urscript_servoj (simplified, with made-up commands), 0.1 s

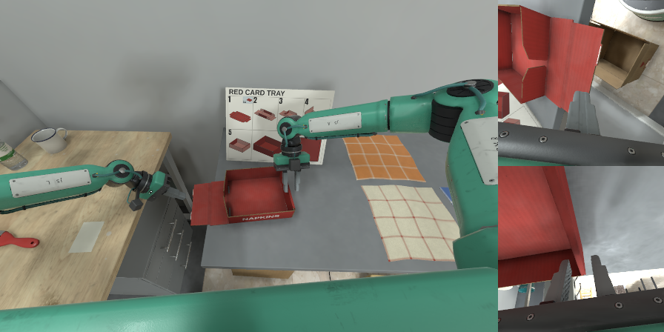R joints 91 32 -118 91 -62 83 -132, 496 -180 947, -54 -2 -84, 4 -100 0, 28. L joints 80 60 -113 106 -58 34 -161, 511 205 916, 3 -68 -73, -2 73 -69, 0. Torso joints 736. Base. Head -4 50. Camera 132 -5 1522, 63 -5 -77, -8 -100 0
right: servoj([1.5959, 0.5582, -2.0656, 1.5965, -1.0895, 1.4410, -2.2973])
right: rq_move(190)
left: servoj([1.3994, 1.0411, -1.9739, 1.8473, -1.0060, 0.5860, -2.8081])
left: rq_move(255)
set_torso([0.736])
set_base([0.000, 0.000, 0.0000])
set_head([-0.0760, 0.8782])

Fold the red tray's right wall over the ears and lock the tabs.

right: servoj([1.5699, 0.5374, -2.0660, 1.5671, -1.0498, 1.4830, -2.3049])
left: servoj([1.3993, 1.0405, -1.9746, 1.8476, -1.0071, 0.5847, -2.8072])
set_base([0.000, 0.000, -0.0007])
